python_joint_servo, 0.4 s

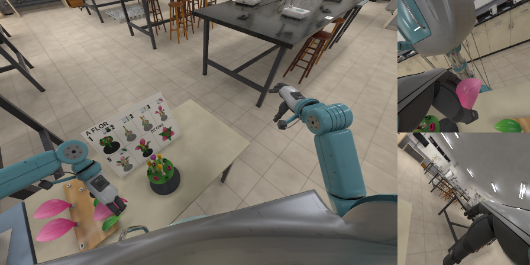R joints -7 27 19 131 20 -62 13, 442 -400 1146, 47 -9 -88, 87 -15 47, 96, tips 15 -12 123, 21 106 124, 4 106 125. L joints 52 55 -81 103 102 -83 -83, 253 252 991, -21 18 -96, 65 76 0, 51, tips 15 -11 124, 21 -80 125, 4 -72 126. Torso joints 490. Base. Head -13 53. Camera 94 -17 1538, 58 -14 -80, -23 -97 0
right.servo_j([-0.118, 0.466, 0.340, 2.281, 0.343, -1.084, 0.232])
right.gripper.move(0.096)
right.move_thumb(0.015, -0.012, 0.123)
right.move_index(0.021, 0.106, 0.124)
right.move_middle(0.004, 0.106, 0.125)
left.servo_j([0.913, 0.961, -1.410, 1.792, 1.780, -1.451, -1.457])
left.gripper.move(0.051)
left.move_thumb(0.015, -0.011, 0.124)
left.move_index(0.021, -0.080, 0.125)
left.move_middle(0.004, -0.072, 0.126)
torso.move(0.490)
base.move(0.000, 0.000, 0.000)
head.move(-0.228, 0.932)

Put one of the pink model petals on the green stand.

right.servo_j([-0.118, 0.465, 0.339, 2.280, 0.343, -1.083, 0.231])
left.servo_j([0.997, 0.730, -1.393, 1.688, 1.814, -1.402, -1.179])
left.gripper.move(0.035)
left.move_thumb(0.015, -0.017, 0.124)
left.move_index(0.021, -0.077, 0.125)
left.move_middle(0.004, -0.070, 0.125)
